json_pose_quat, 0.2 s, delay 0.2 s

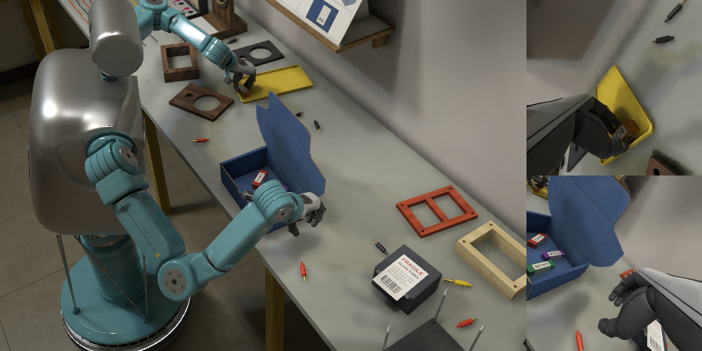R 533 -398 932, 5 3 -100, 86 50 6, 35, tips 16 22 124, 21 72 125, 4 71 125. L 525 345 810, -7 20 -98, -95 -32 0, 20, tips 15 -27 125, 21 -63 126, 4 -63 126. Base. Camera 260 -1211 1969, 15 69 -71, 98 -22 -1
{"right": {"position": [0.533, -0.398, 0.932], "rotation": [0.013, 0.498, 0.867, 0.026], "gripper": 0.035, "thumb": [0.016, 0.022, 0.124], "index": [0.021, 0.072, 0.125], "middle": [0.004, 0.071, 0.125]}, "left": {"position": [0.525, 0.345, 0.810], "rotation": [0.062, -0.809, 0.578, 0.086], "gripper": 0.020, "thumb": [0.015, -0.027, 0.125], "index": [0.021, -0.063, 0.126], "middle": [0.004, -0.063, 0.126]}, "base": [0.000, 0.000, 0.000]}

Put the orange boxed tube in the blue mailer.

{"right": {"thumb": [0.015, 0.021, 0.124], "middle": [0.004, 0.072, 0.125]}, "left": {"position": [0.524, 0.345, 0.810], "gripper": 0.003, "thumb": [0.016, -0.042, 0.121], "index": [0.021, -0.057, 0.124], "middle": [0.004, -0.060, 0.124]}}
